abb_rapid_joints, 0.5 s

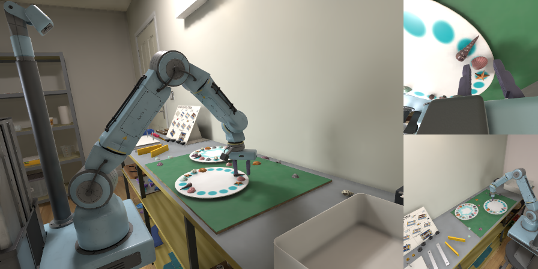R joints 17 34 19 104 -29 52 -41, 561 -31 894, 0 0 -100, 61 -79 0, 38. Torso joints 466. Camera 58 -699 1221, 46 86 -20, 87 -49 -9
MoveAbsJ [17.0,34.4,19.0,103.8,-29.0,51.8,-41.3], vmax, fine, tool0;
g_MoveTo 38.1;
Set_torso [465.8];

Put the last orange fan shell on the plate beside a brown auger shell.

MoveAbsJ [10.7,42.5,21.7,84.9,-35.5,65.7,-55.1], vmax, fine, tool0;
g_MoveTo 19.1;
